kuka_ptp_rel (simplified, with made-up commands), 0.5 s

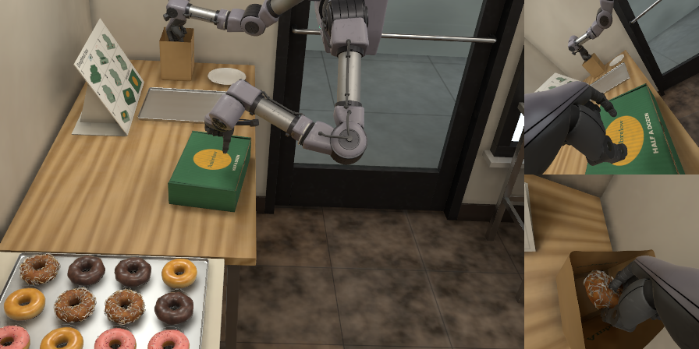R joints 40 22 55 -1 -86 34, 563 -530 964, -32 13 -94, 60 -74 -31, 6, tips 15 32 124, 22 64 126, 5 43 73, -11 40 65, -27 38 59. L joints -8 46 126 86 -78 -52, 359 261 1003, 3 -17 -98, -17 97 -17, 30, tips 15 -16 125, 23 -77 126, 5 -43 74, -11 -40 66, -27 -38 59. Torso joints 559. Base. Camera 325 1749 1922, -5 -82 -57, -100 2 5

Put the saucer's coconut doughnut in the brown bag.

R: PTP_REL {A1 0.61, A2 -1.52, A3 -9.80, A4 -1.50, A5 9.20, A6 1.16}
R: GRIP(5.2)
L: GRIP(29.3)
